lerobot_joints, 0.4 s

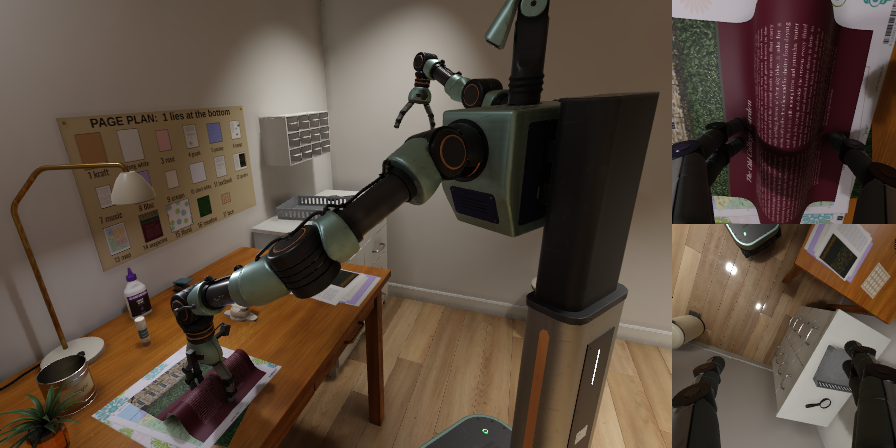R joints 103 6 16 7 -113 -65, 691 -273 517, 10 13 -99, 46 88 16, 126, tips 0 -75 146, 12 74 147, -12 74 147. L joints -14 65 61 75 -65 3, 304 696 16, 1 1 -100, -84 -54 -1, 92, tips 0 58 145, 12 -51 146, -12 -51 146. Torso joints 715. Base. Camera -435 744 640, 83 -46 -33, -50 -86 -6
{"right_j1.pos": 103.0, "right_j2.pos": 5.9, "right_j3.pos": 15.7, "right_j4.pos": 7.1, "right_j5.pos": -113.2, "right_j6.pos": -65.1, "right_grip.pos": 100, "right_thumb_x.pos": 0.0, "right_thumb_y.pos": -74.9, "right_thumb_z.pos": 145.6, "right_index_x.pos": 11.5, "right_index_y.pos": 73.6, "right_index_z.pos": 146.7, "right_middle_x.pos": -11.5, "right_middle_y.pos": 73.6, "right_middle_z.pos": 146.7, "left_j1.pos": -14.0, "left_j2.pos": 65.4, "left_j3.pos": 60.5, "left_j4.pos": 75.1, "left_j5.pos": -65.2, "left_j6.pos": 3.2, "left_grip.pos": 73, "left_thumb_x.pos": 0.0, "left_thumb_y.pos": 58.3, "left_thumb_z.pos": 144.8, "left_index_x.pos": 11.5, "left_index_y.pos": -50.7, "left_index_z.pos": 146.2, "left_middle_x.pos": -11.5, "left_middle_y.pos": -51.0, "left_middle_z.pos": 146.3, "t1.pos": 715.1, "forward.pos": 0.0, "left.pos": 0.0, "turn_left.pos": 0.0}

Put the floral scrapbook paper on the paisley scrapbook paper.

{"right_j1.pos": 103.1, "right_j2.pos": 5.9, "right_j3.pos": 15.6, "right_j4.pos": 7.1, "right_j5.pos": -113.2, "right_j6.pos": -65.1, "right_grip.pos": 100, "right_thumb_x.pos": 0.0, "right_thumb_y.pos": -74.9, "right_thumb_z.pos": 145.6, "right_index_x.pos": 11.5, "right_index_y.pos": 73.6, "right_index_z.pos": 146.8, "right_middle_x.pos": -11.5, "right_middle_y.pos": 73.6, "right_middle_z.pos": 146.8, "left_j1.pos": -16.1, "left_j2.pos": 67.0, "left_j3.pos": 62.2, "left_j4.pos": 76.9, "left_j5.pos": -64.6, "left_j6.pos": 4.4, "left_grip.pos": 49, "left_thumb_x.pos": 0.0, "left_thumb_y.pos": 44.5, "left_thumb_z.pos": 145.3, "left_index_x.pos": 11.5, "left_index_y.pos": -32.1, "left_index_z.pos": 146.7, "left_middle_x.pos": -11.5, "left_middle_y.pos": -32.5, "left_middle_z.pos": 146.8, "t1.pos": 715.0, "forward.pos": 0.1, "left.pos": -0.1, "turn_left.pos": 0.0}
